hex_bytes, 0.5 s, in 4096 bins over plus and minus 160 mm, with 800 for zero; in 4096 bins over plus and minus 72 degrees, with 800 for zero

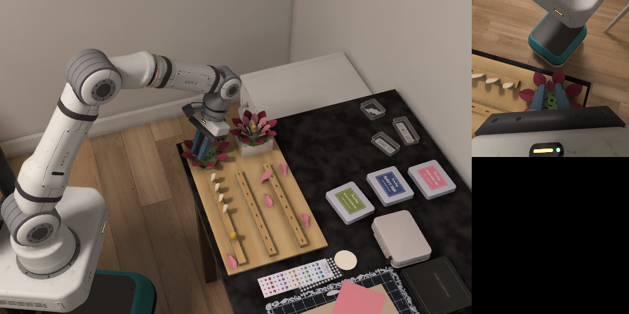R -123 1209 1042, -34 90 -27, -63 -1 78, 20. Base. Camera 1258, -1 76 65, 100 2 0

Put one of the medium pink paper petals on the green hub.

7F17FE8278027EF801AE9800800800
